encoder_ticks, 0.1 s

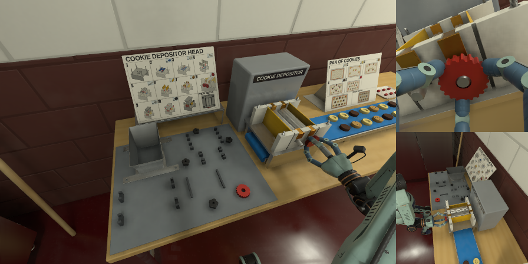R joints 67 43 121 115 94 -24, 356 -386 929, 100 -1 0, -1 -63 -78, 45, tips 0 -29 146, 27 16 146, -26 16 146. Torso joints 184. Base. Camera 56 186 1437, 68 -21 -70, -29 -96 0
2815,2536,3425,3360,3120,1774,45,0,-29,146,27,16,146,-26,16,146,184,0,0,2048

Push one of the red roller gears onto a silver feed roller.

2805,2535,3421,3371,3115,1777,30,0,3,129,-11,-7,120,12,-6,120,184,0,0,2048
